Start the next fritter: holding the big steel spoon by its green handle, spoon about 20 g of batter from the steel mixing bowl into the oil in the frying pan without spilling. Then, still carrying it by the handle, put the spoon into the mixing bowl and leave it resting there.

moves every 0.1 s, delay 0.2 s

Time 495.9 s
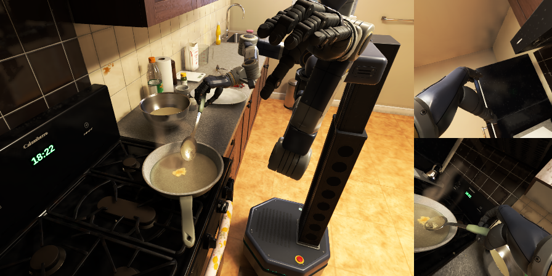C535 R497613470445582484422443475016t515531624i523562624m506561625r490543556l478542551e553581564 L524528327430547446518584551096t515512623i521394624m504394625r487393622l472396602e556603370

R502506508492506495500
R503507510489507493500
R503506511487507492500e504514509
R503504511486507491500e505512510
R502503511486507491500e505511509
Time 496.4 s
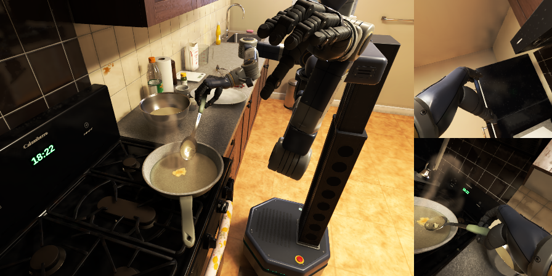C535 R498616472451584478416447488016t515531624i523562624m506562625r490543556l478542551e554586566 L524529327430547446518584551096t515512623i521394624m504394625r487393622l472396602e556603370

R502501511486507491500
R501501515487507490500
R500500520487507490500
R500501527487508491500
R499502533487509492500e518512524
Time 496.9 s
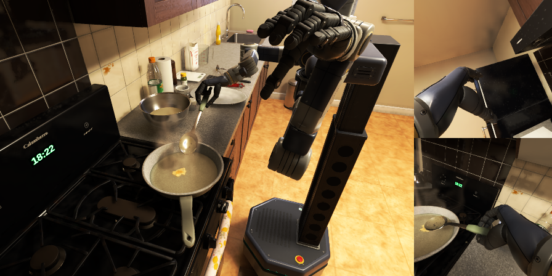C535 R499617477461585464408462510016t515531624i523562624m506562625r490543556l478542551e557593572 L524529327430547446518584551096t515512623i521394624m504394625r487393622l472396602e556603370

R498503539487510492500e521511525
R498503544488511493500e524514524
R498503546491511495500e526511525
R497502547494510497500e525508521
R496501547497510498500e523506518
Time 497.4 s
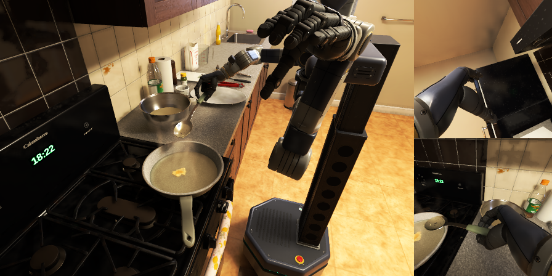C535 R497619496468579448408485535016t515531624i523562624m506562625r490543556l478542551e568601585 L524528328430547446518584551096t515512623i521394624m504394625r487393622l472396602e556603370

R496499546500510500500e521503516
R496497544501510500500e517498513
R495496543502510499500e514495511
R493495542504510497500e507488507
R492496539506510495500e501483504
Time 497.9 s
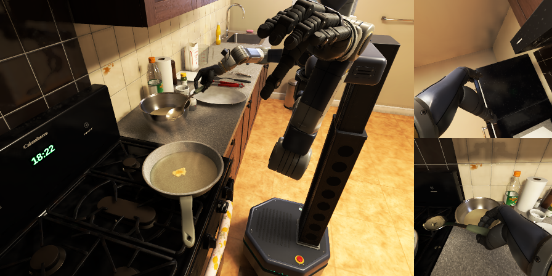C535 R493619522460578451416490553016t515531624i523562624m506562625r490543556l478542551e580603595 L524529327430547446518584551096t515512623i521394624m504394625r487393622l472396602e556603370

R489498537508510493500
R487501534510510491500
R485506527510509490500
R484510521509507490500
R485514513508505492500
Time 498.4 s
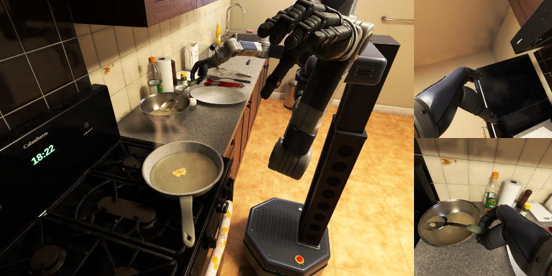C535 R488619542460586467425491566016t515531624i523562624m506562625r490543556l478542551e580595597 L524528328430547446518584551096t515512623i521394624m504394625r487393622l472396602e556603370

R487517506506504494500e484496487
R491519500504502496500e487499489
R495519497
R497516496
R498512498499500501500
